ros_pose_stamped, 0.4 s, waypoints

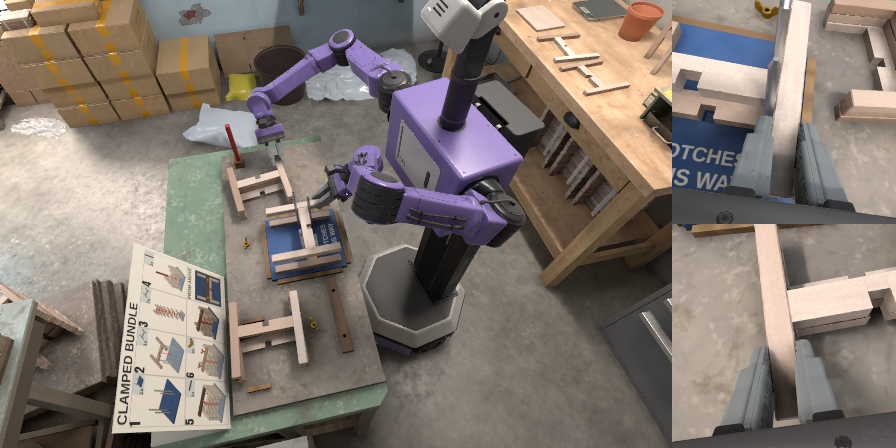R 430 -379 74, 2 69 -72, 100 -3 0, 21. L 371 -126 119, 73 -13 -67, -18 -98 0, 21. Base. Camera 567 557 1042, -19 -52 -83, -93 38 -2
right_pose: {position: {x: 0.4297, y: -0.3786, z: 0.0738}, orientation: {x: -0.667, y: -0.645, z: -0.267, w: 0.259}}
right_gripper: {position: 0.0214}
left_pose: {position: {x: 0.3706, y: -0.1257, z: 0.1185}, orientation: {x: 0.910, y: -0.082, z: 0.406, w: 0.034}}
left_gripper: {position: 0.0214}
base: {forward: 0.0000, left: 0.0000, turn_left: 0.000}

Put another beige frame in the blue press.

right_pose: {position: {x: 0.4292, y: -0.3786, z: 0.0815}, orientation: {x: -0.667, y: -0.645, z: -0.268, w: 0.259}}
right_gripper: {position: 0.0002}
left_pose: {position: {x: 0.3698, y: -0.1254, z: 0.0747}, orientation: {x: 0.909, y: -0.082, z: 0.406, w: 0.032}}
left_gripper: {position: 0.0000}
